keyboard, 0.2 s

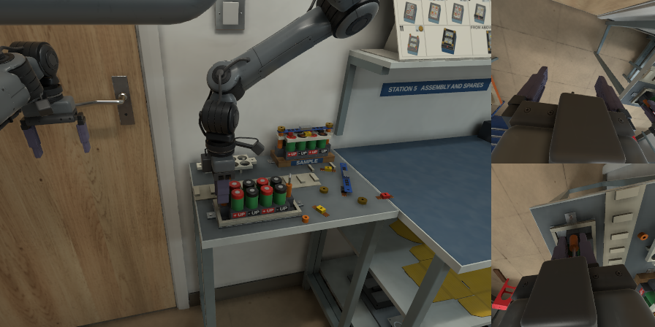R -51 440 612, 0 100 0, -24 0 97, 26. L -437 334 641, 0 100 0, 95 0 30, 94. Base. Camera 507, 1 49 87, 100 -2 0

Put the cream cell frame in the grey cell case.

R> z5
